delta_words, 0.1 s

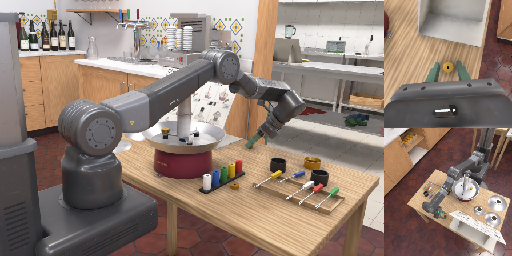R 244 437 1284, -59 77 25, 38 0 92, 41. Base. Camera 1219, 1 29 96, 100 -3 0

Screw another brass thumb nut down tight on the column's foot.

R down 3 tipaway 0 B500500500
